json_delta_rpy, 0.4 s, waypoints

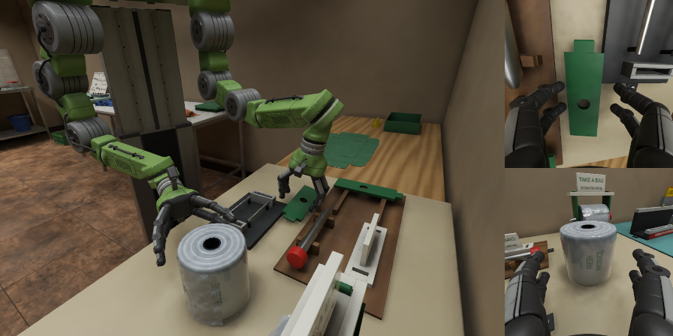R 536 -112 79, 98 -5 -19, -5 -100 0, 126, tips 18 -74 147, 18 74 147, -18 74 147, -18 -74 147. L 499 206 30, -17 -7 -98, -90 -39 18, 72, tips 18 44 146, 18 -44 147, -18 -44 147, -18 43 146. Base. Camera 921 -238 400, -75 51 -41, 58 81 -4

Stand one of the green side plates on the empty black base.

{"right": {"position": {"x": -0.1, "y": -0.1, "z": 0.0}, "thumb": {"thumb_x": 0.0, "thumb_y": 0.1, "thumb_z": 0.0}, "index": {"index_x": 0.0, "index_y": -0.1, "index_z": 0.0}, "middle": {"middle_x": 0.0, "middle_y": -0.1, "middle_z": 0.0}, "ring": {"ring_x": 0.0, "ring_y": 0.1, "ring_z": 0.0}}, "left": {"position": {"x": -8.4, "y": -2.2, "z": -9.7}, "rotation": {"roll": 0.0, "pitch": -0.1, "yaw": 0.0}, "thumb": {"thumb_x": 0.0, "thumb_y": 0.0, "thumb_z": 0.8}, "index": {"index_x": 0.0, "index_y": -0.1, "index_z": -0.1}, "middle": {"middle_x": 0.0, "middle_y": 0.6, "middle_z": 0.0}, "ring": {"ring_x": 0.0, "ring_y": 0.1, "ring_z": -0.1}}, "base": {"forward": 0.0, "left": -0.3, "turn_left": 0.0}}
